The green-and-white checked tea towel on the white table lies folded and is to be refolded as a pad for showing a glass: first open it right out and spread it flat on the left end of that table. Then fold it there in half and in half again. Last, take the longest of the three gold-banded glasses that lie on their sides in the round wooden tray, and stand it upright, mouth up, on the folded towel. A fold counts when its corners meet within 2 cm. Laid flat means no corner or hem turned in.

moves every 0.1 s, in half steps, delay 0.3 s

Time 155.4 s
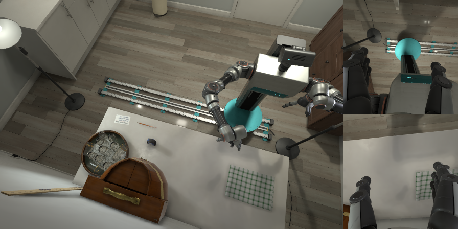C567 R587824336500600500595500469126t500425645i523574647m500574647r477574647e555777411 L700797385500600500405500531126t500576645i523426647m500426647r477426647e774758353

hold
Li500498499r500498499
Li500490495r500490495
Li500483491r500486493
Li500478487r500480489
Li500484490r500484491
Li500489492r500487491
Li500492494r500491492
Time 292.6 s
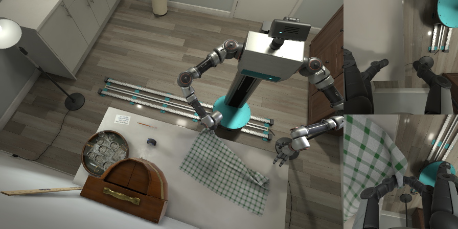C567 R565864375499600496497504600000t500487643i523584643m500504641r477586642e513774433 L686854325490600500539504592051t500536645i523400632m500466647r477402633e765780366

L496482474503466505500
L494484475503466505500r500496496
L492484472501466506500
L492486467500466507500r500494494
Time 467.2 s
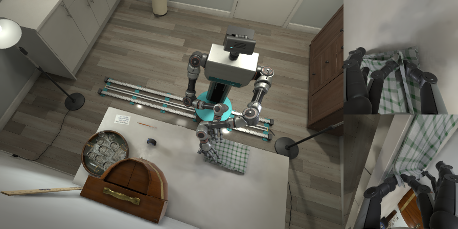C567 R569866359482560422537431438000t500490645i523578645m500506649r477586642e528880449 L557864321527577442429556542000t500509644i523422645m500494649r477422645e622799374

R498492504t500482501i500511492m500521500r500512490 L498494501t500519501i500488491m500479500r500489492
R497494507t500491501i500507495m500510501r500508493 L494496501t500509501m500489501r500493495
R495494510t500497500i500505496m500503500 L490496503t500503500m500497500r500495496
R492496517t500501500i500504497m500499500 L485496507r500496497
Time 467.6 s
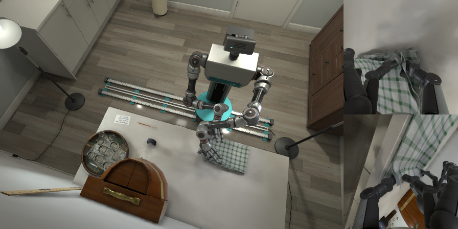C567 R569865360482560422537431438015t500482644i523593636m500515646r477595636e528880449 L557863321527577442429556542015t500518644i523404634m500485646r477407636e622798374

R489496521i500503498 L481496507502500503500t500499500r500497498
R488494526m500499500r500503497 L479496508501500506500m500501500
R486494527 L479494508502500508500
R487492529 L480490510503500510500
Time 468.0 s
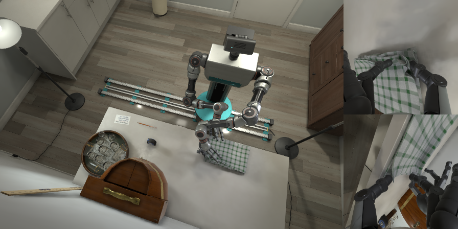C567 R568864363482560422537431438034t500473645i523601630m500525646r477601631e527880451 L554862322527577443428556542034t500527645i523398629m500475646r477399630e620798375

R490484530 L481484511504500514500e510484497
R493470530 L487468513506500517500e518472491
R496456528 L492450514507500519500
R498442524 L500436516507500524500
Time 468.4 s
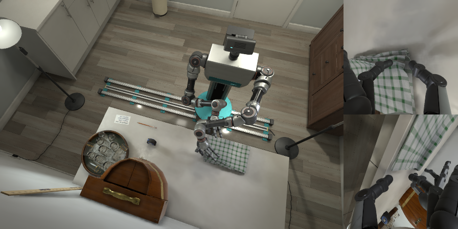C567 R565862369482560422537431438032t500474645i523603629m500524646r477601631e525882454 L550860324521580444425550543033t500526645i523398629m500476646r477397629e620797375

R500440519 L507434519508500525500
R503462510 L507456512507500515500
R501488502
hold
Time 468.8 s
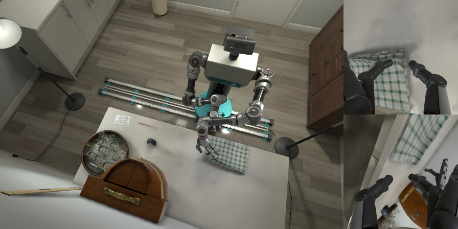C567 R564851375482560422537431438032t500474645i523603629m500524646r477601631e529880449 L548849327508585448418535545033t500526645i523398629m500476646r477397629e630790371

hold
hold
hold
hold
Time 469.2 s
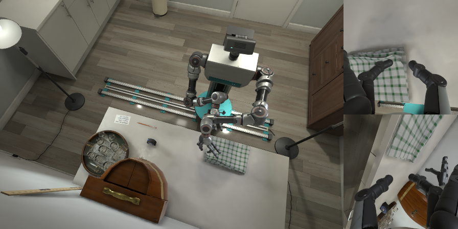C567 R564848375482560422537431438032t500474645i523603629m500524646r477601631e530879447 L549845328504586450416531546033t500526645i523398629m500476646r477397629e631789371

R502500499 L502502499
hold
hold
hold
